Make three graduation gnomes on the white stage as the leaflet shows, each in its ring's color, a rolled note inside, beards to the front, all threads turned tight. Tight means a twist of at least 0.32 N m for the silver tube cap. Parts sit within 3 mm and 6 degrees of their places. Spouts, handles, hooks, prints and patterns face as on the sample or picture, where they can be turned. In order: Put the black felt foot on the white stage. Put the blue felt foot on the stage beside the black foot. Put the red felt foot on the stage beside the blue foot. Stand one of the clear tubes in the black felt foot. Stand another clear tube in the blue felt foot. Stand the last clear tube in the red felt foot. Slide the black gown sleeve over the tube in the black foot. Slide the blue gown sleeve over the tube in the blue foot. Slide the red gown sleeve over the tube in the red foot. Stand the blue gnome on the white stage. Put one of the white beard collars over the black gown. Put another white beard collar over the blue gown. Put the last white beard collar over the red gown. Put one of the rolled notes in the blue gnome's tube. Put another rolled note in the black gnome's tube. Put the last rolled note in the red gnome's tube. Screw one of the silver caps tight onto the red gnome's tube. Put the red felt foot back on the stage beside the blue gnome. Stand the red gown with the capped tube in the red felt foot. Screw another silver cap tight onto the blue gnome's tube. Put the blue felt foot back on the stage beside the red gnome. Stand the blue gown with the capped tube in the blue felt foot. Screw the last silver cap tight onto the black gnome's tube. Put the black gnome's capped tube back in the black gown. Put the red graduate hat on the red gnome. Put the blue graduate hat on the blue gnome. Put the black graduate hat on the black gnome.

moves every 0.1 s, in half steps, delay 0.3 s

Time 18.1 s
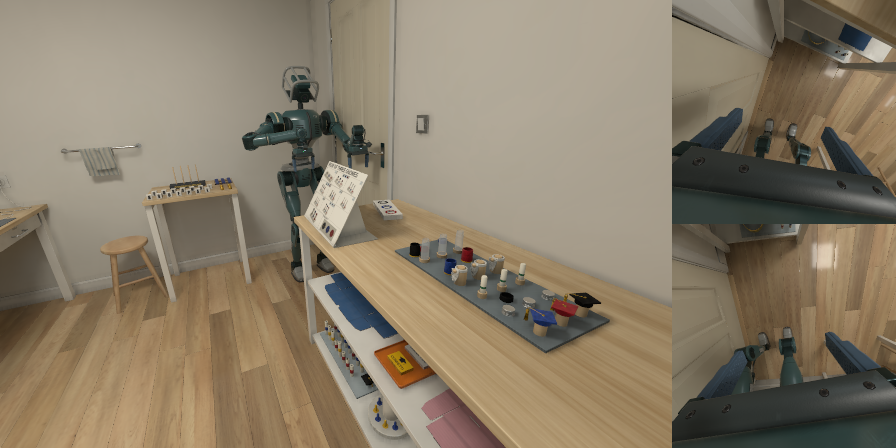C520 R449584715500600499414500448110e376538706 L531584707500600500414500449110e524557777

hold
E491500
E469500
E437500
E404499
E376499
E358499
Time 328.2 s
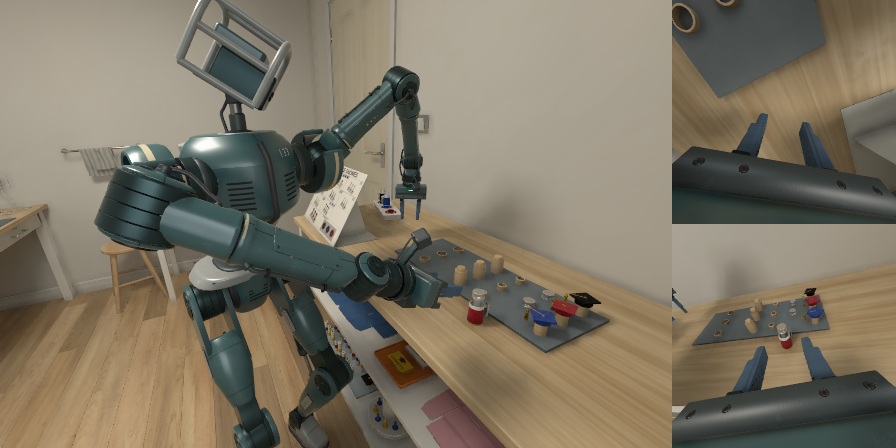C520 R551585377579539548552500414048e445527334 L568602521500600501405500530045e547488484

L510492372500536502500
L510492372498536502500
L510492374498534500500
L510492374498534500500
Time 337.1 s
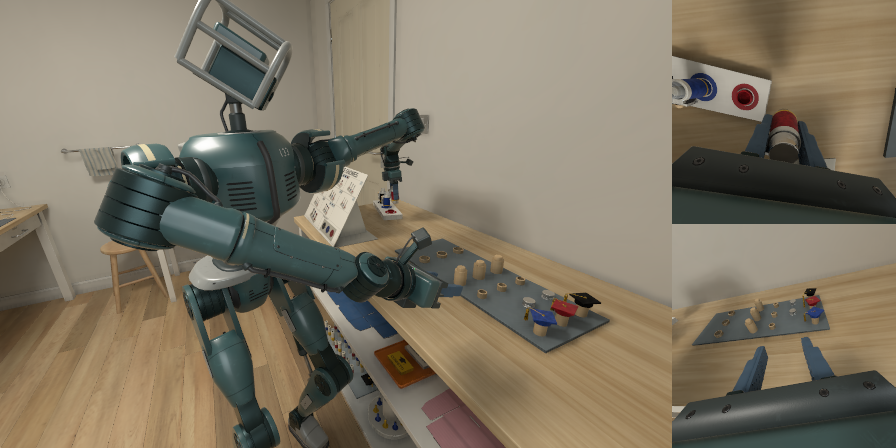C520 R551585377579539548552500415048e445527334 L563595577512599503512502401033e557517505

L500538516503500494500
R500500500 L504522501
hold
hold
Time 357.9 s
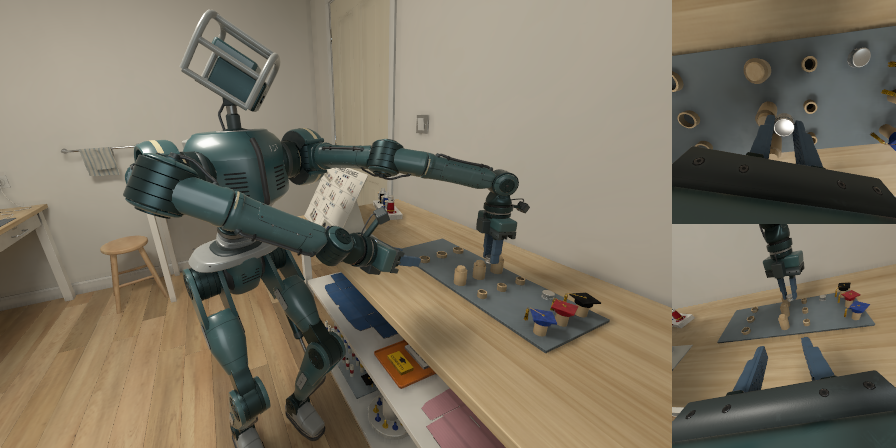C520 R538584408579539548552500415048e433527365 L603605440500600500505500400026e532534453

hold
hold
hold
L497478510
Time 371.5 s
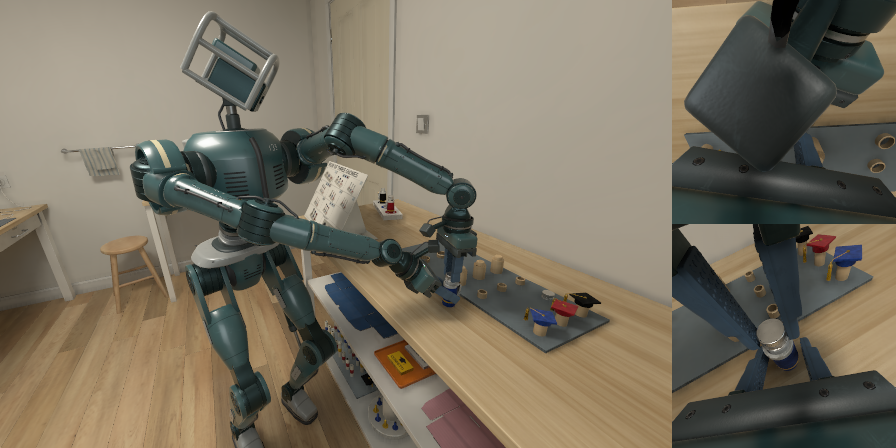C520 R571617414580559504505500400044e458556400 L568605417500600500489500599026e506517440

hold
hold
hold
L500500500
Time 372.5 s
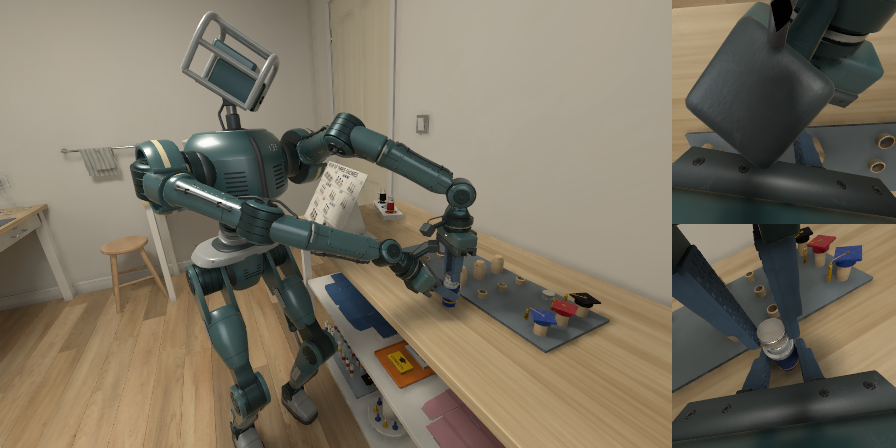C520 R570617415580559504505500400033e458556400 L568604417500600500489500599026e505517440

hold
hold
L500500500
hold
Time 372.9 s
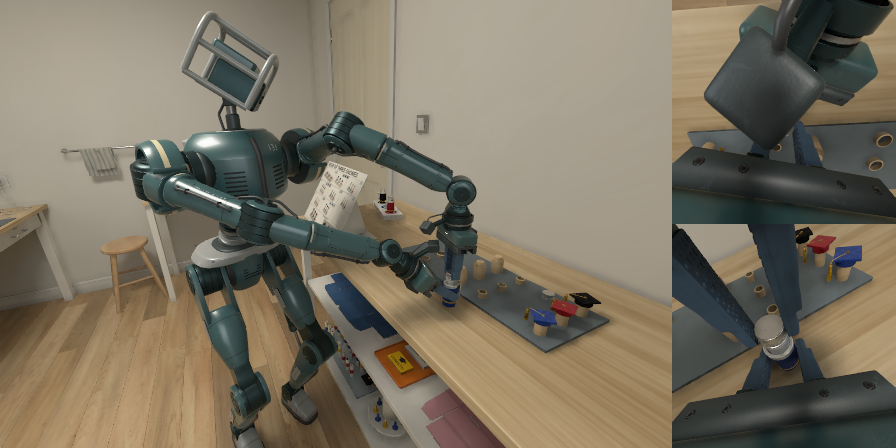C520 R570617415581559504505500400033e458556400 L568603417500600500489500599026e505516440

hold
R500504500 L500494500
R500502500 L500486500
L500478500
R500500500 L500474500
L500472500
R500500500500500500513 L500474500
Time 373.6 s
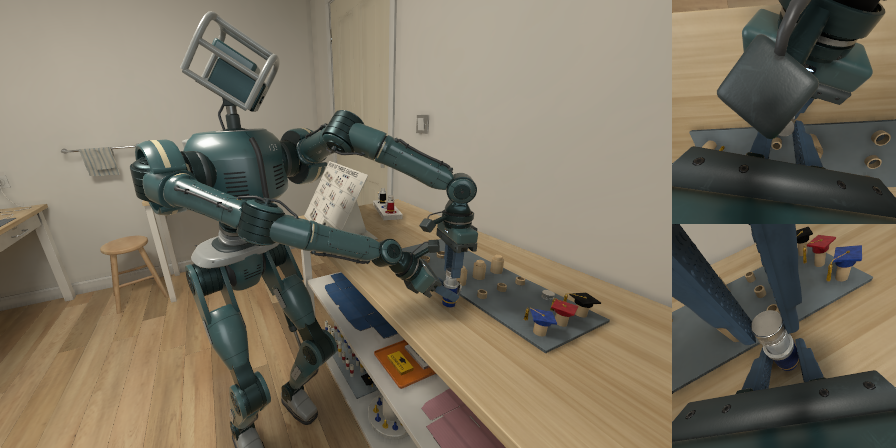C520 R571617415580559504505500400033e458556400 L568601417500600500489500599026e505516440

L500480500
L500486500
R500494500500500498500
R500484500501500496500
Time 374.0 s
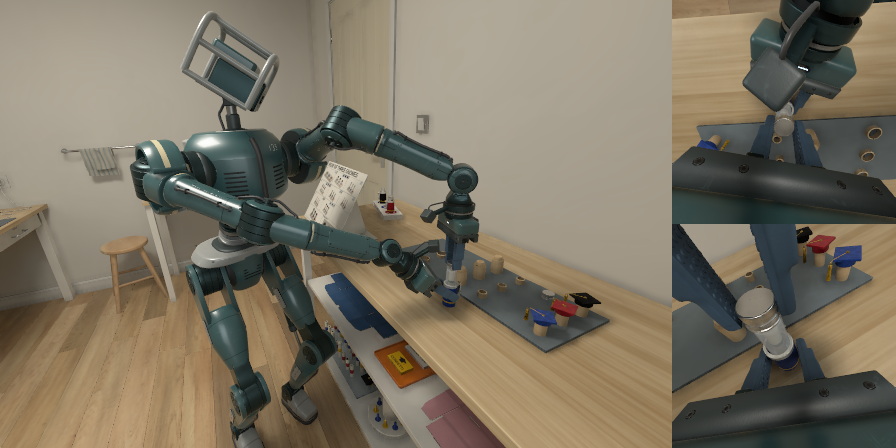C520 R570617414580559504505500400039e458556400 L568596417500600500489500599026e503513440

R500472500501502492500
R500464500502500486500
R502460500500500484500
R502462500500500486500
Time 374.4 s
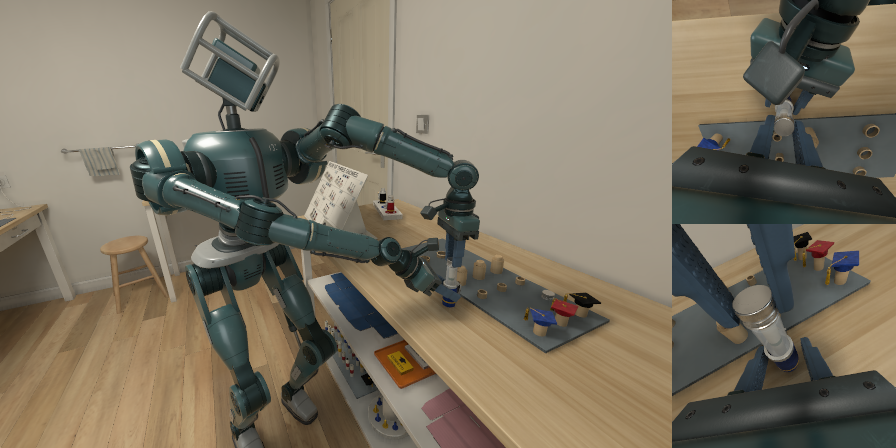C520 R570614414582558504505500400046e458556399 L568594417500600500489500599026e503512441

R502472500501500490500
R500484498
R500492500500500498500
hold
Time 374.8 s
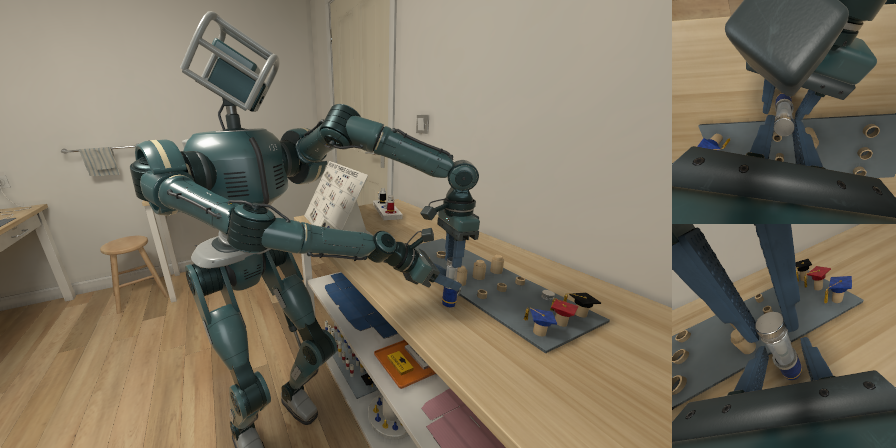C520 R571607415587549504505500400046e455557394 L568594417500600500489500599026e503512441

hold
R500502500
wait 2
R500502502500500500490
R499504504500500500472
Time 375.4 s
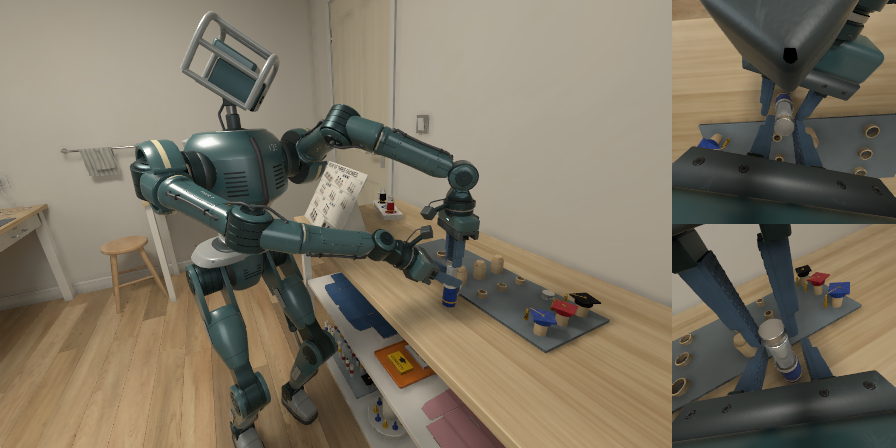C520 R571605414588548504504500400046e454557393 L568595417500600500489500599026e503512441

hold
hold
R500500500
hold
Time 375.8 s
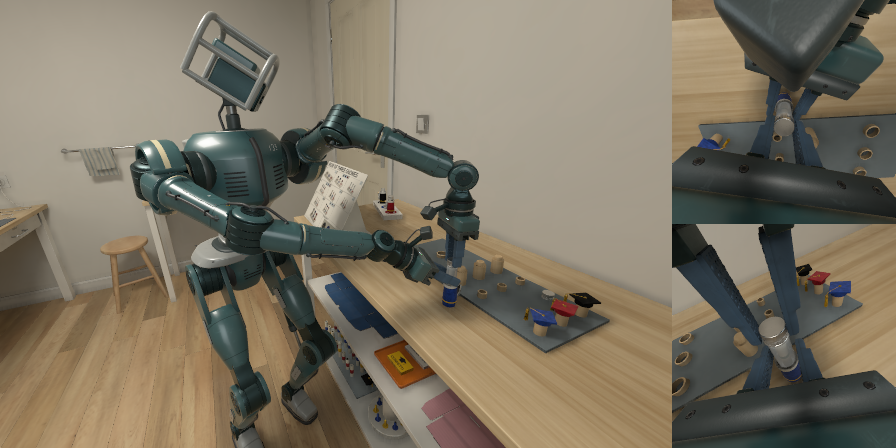C520 R571606415588548504505500400028e454558393 L568595417500600500489500599026e503512441

R500500500500500500492
L500500500500500500510
L500500500500500500509
hold
hold
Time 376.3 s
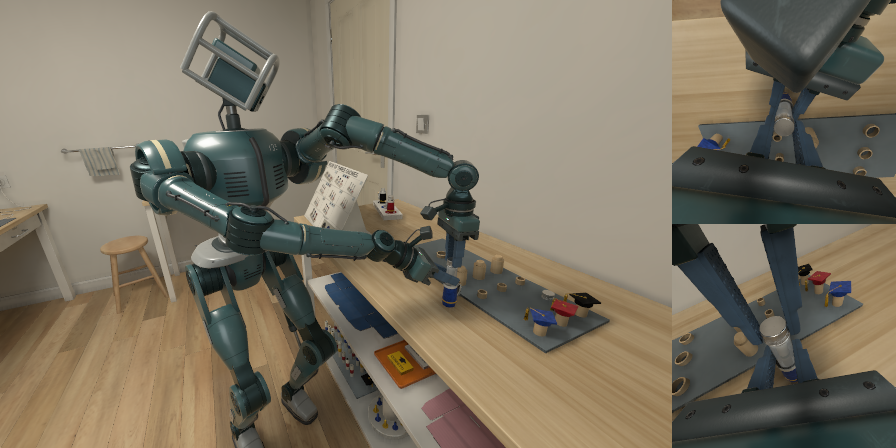C520 R571606415588548504505500400024e454558393 L568594417500600500489500599026e503512441

L500500500500494500500e503494504
L502500500500468500500
L502498500500436500500
L500500500500408500500
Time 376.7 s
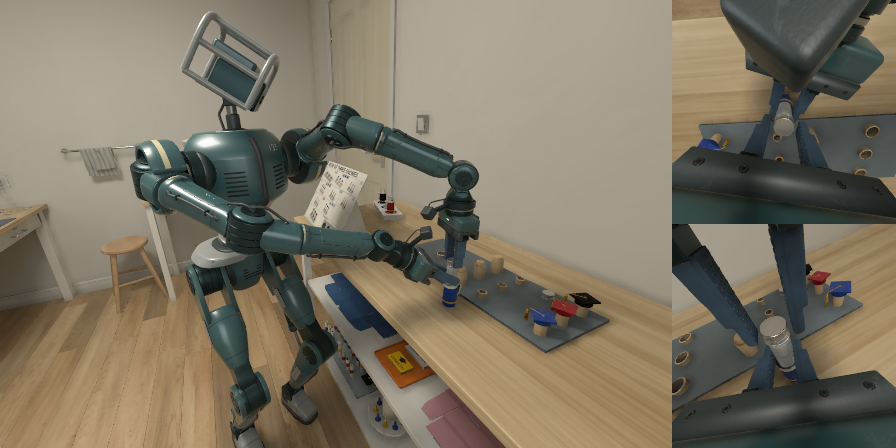C520 R571606415588548504505500400024e454558393 L568595417500600501489499599035e503512441

L500500500500392500500e491514491
L500500500500386500500
L500500500500386500500e496504498
L498502500502386500500e500500500
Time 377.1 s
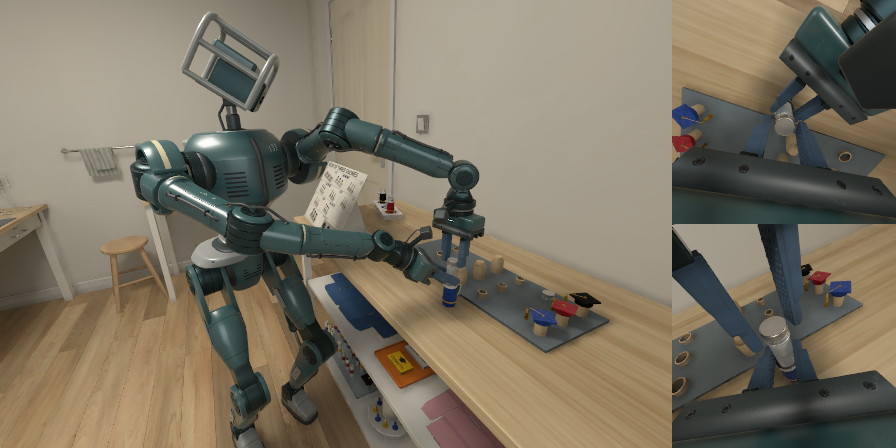C520 R571606415588548504505500400024e454558393 L568595417500600500441500581035e502514440

L502498500502386500500e502502500
L500500498500384500500e500502500
L500500498500384500500e498498502
R500500500 L500498500500386500500e500498500
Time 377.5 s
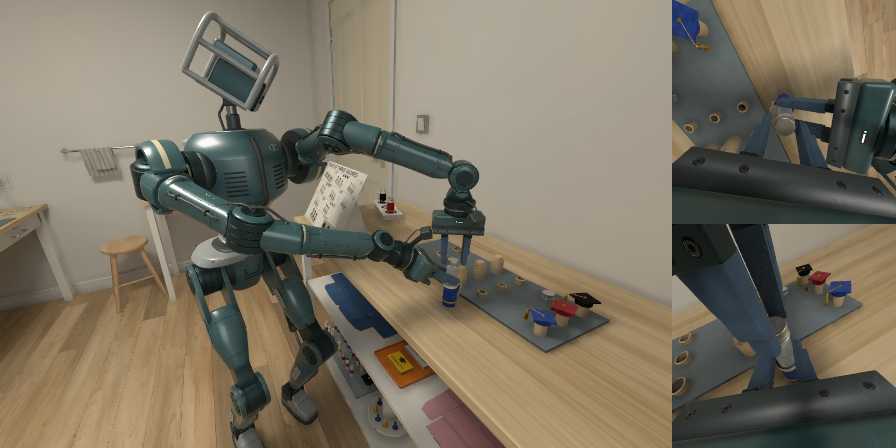C520 R571606415588548504505500400024e454558393 L568594417500600500401500510035e501515439

L500500500500386500500e500500500
L500502500500384500500e500500500
L500500500500384500500e500500500
L500500500500386500500e500500500
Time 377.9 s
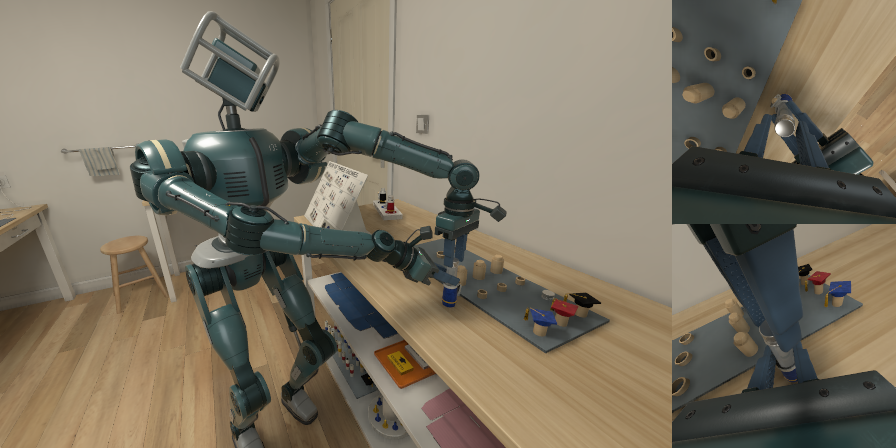C520 R571606415588548504505500400024e454558393 L569594417500600500426500433035e502515439

L500500500500386500500e500500500
L500500500500384500500e502500500
L500500500500384500500e502500500
L500500500500386500500e500500500
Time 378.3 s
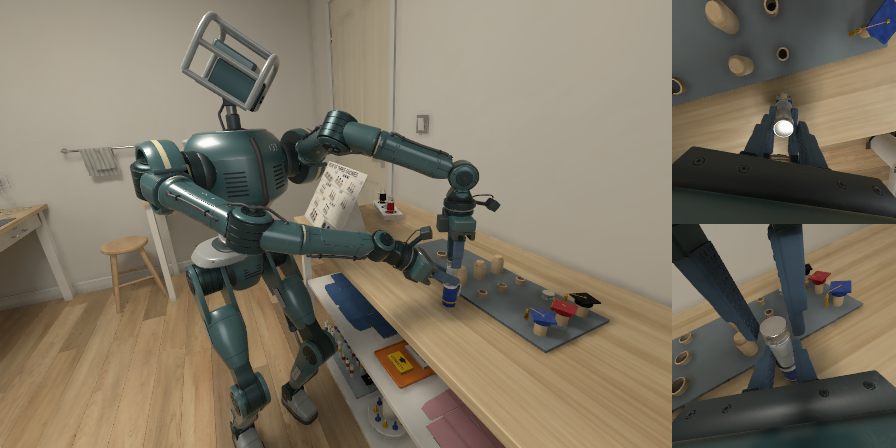C520 R571606415588548504505500400024e454558393 L569594417500600500502500400035e501515439

L500500500500386500500e500500500
L500500500500386500500e500500500
L500500500500386500500e500500500
L500500500500384500500e500500500
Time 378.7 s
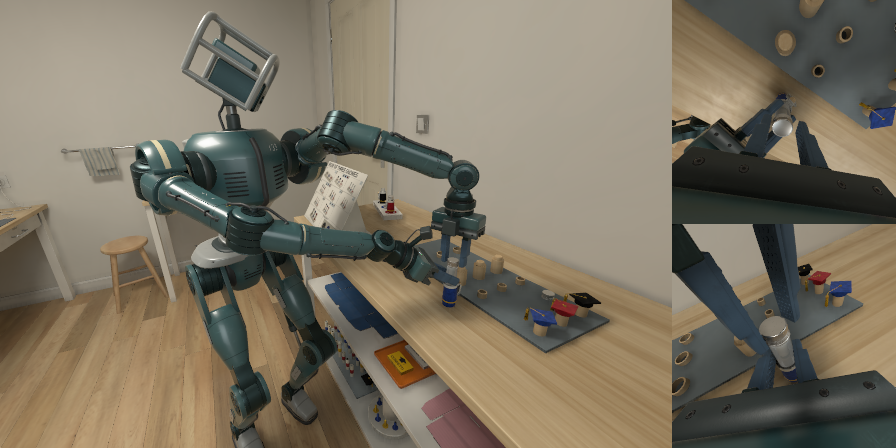C520 R571606415588548504505500400024e454558393 L569594417500600500576500435035e502515439

L500500500500384500500e500500500
L500500500500386500500e500498500
L500500500500388500500e500500500
L500500500500398500500e500500500
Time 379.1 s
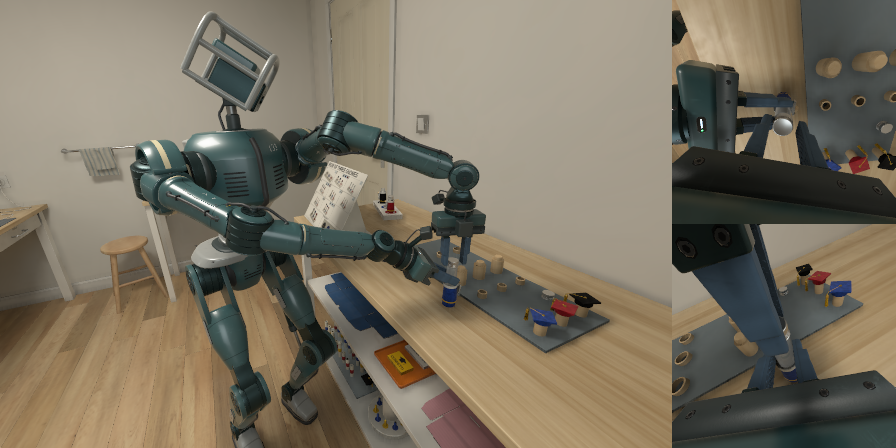C520 R571606415588548504505500400024e454558393 L569594417500600500599500514035e502515439

L500500500500416500500
L500498500500452500500e500500500
L498500500500482500481
L500500500
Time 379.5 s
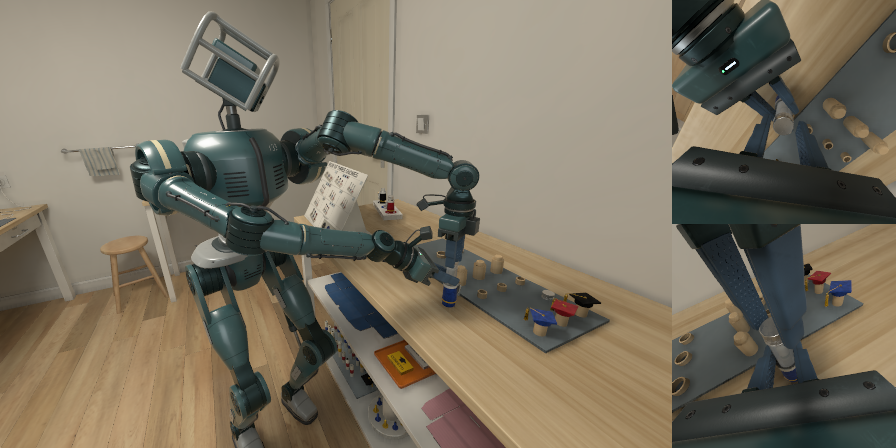C520 R571606415588548504505500400024e454558393 L569594417500600500561500579035e502515439

hold
hold
hold
hold
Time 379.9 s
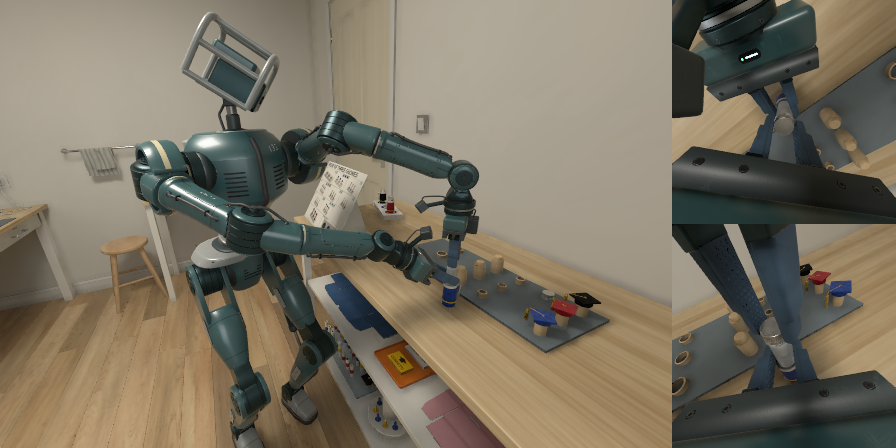C520 R571606415588548504505500400024e454558393 L568594417500600500549500587027e501515439

L500500500500534500500
L500500500500572500500e507490505
L500500500500598500500
L500502500500610500500e511484509
L500502502500616500500
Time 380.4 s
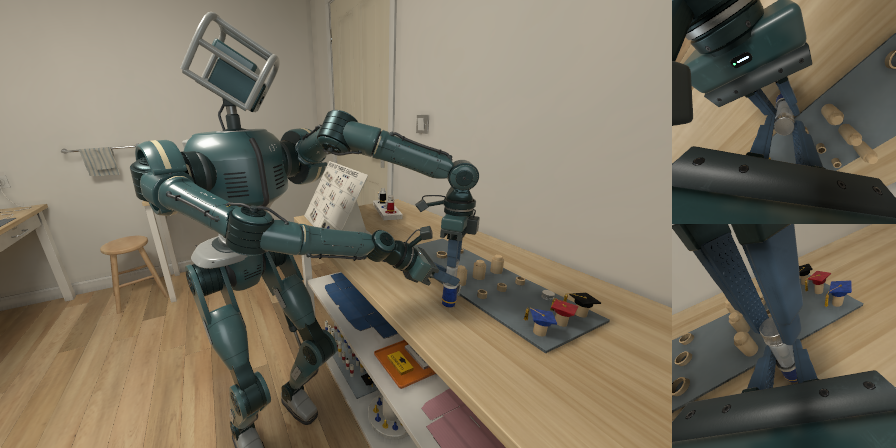C520 R571606415588548504505500400024e454558393 L568594417500600500563500578026e501515439

L502500502500618500500e513484512
L502500500500618498500
L502500500498618498500
L502500500498618498500e500496502
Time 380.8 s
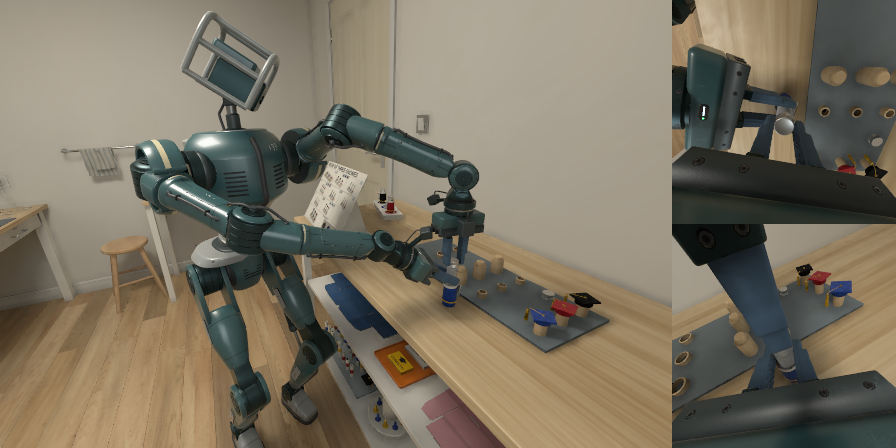C520 R571606415588548504505500400024e454558393 L568594417500600500600500508026e503512441

L502502500500618498500
L502502500500618498500e498502498
L504500501498618498500
L504500501498618498500e496504498
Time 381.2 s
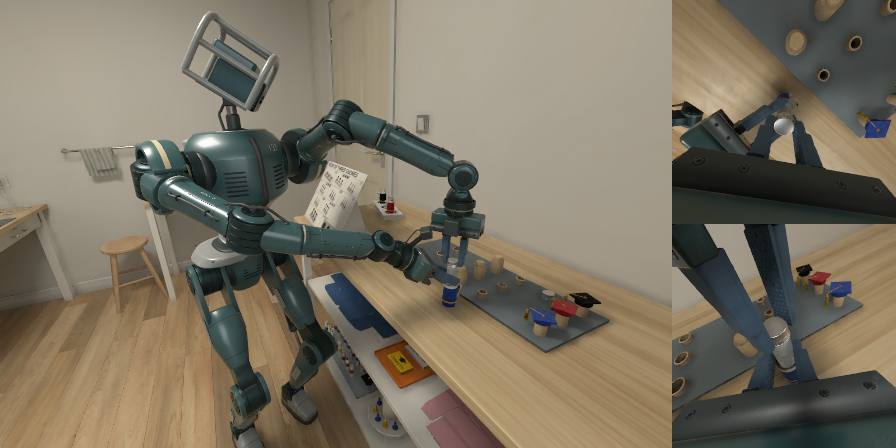C520 R571606415588548504505499400024e454558393 L568595417499600500571500429026e505510442

L504500501498618498500
L502500498498618498500e498502498
L502500498498618498500
L502500498498618498500e498502498
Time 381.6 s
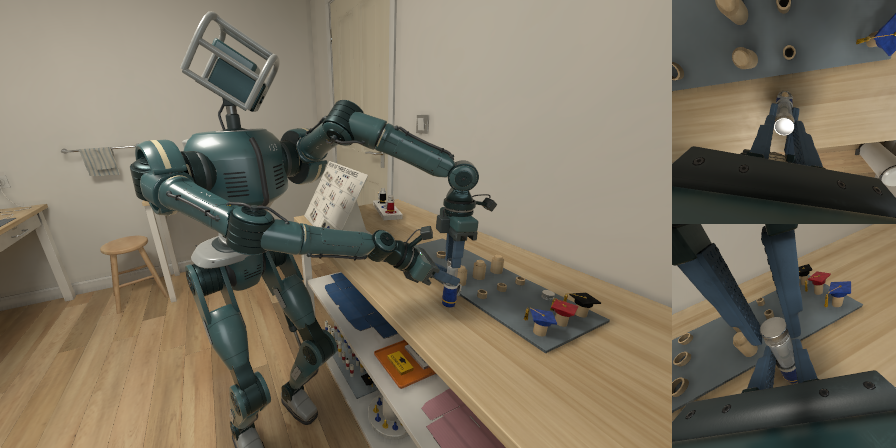C520 R571606415588548504504499400024e454558393 L568595417499600500492500400026e505510442

L502500498498620500500
L502500498498620500500e500500500
L502500498498618500500
L502500498498618500500e498502498
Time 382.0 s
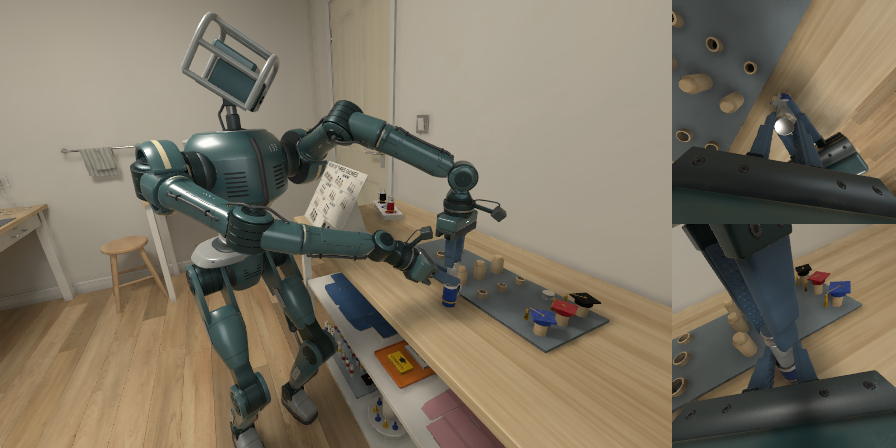C520 R571606415588548503504499400024e454558393 L568595417500600501419500442026e505510442

L502500498498618500500
L500500498498618500500e498500500
L500500500498618500500e498500500
L500500498498618500500
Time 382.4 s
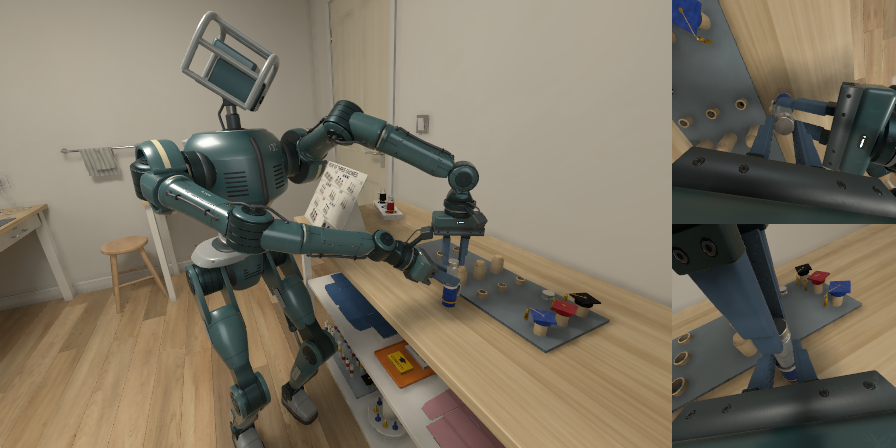C520 R571606415588548504504500400024e454557393 L568595417500600501403499525026e505510442

L500500498498616500500
L500500500498604500500
L500500500500586500500
L500500500500550500500
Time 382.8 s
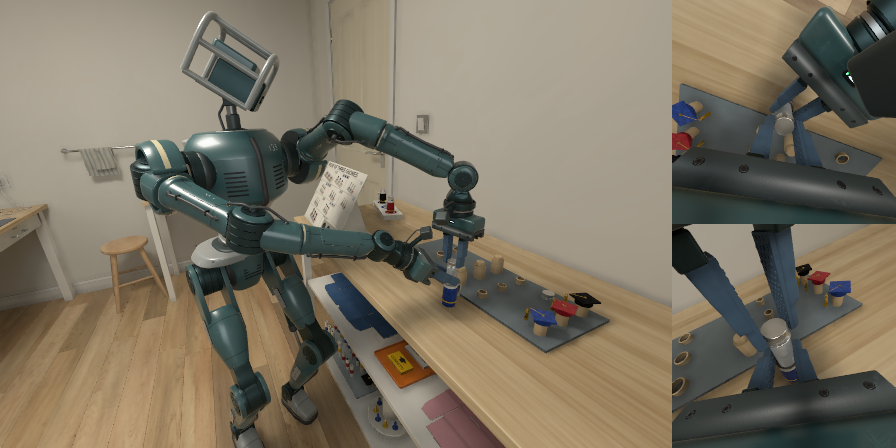C520 R571606415588548504504500400024e454558393 L569595417500600500456500590026e505510442

L500500498500518500500
hold
hold
L500500500500500500510
